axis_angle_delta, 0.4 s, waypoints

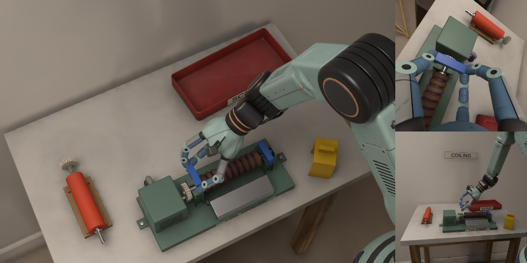R 465 -125 934, 51 48 -71, 68 -73 0, 35, tips 0 -53 149, 6 10 142, -5 10 142. Base. Camera 284 392 2109, 14 -45 -88, -96 -29 -1

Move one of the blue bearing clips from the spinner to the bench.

position: -7.8 -13.9 0.0; rotation: -0.01 0.02 -1.00 10.1; gripper: 2.0; thumb: 0.0 4.6 -1.2; index: -1.8 -1.9 -1.6; middle: 1.8 -2.2 -1.8
base: 0.0 0.0 0.0
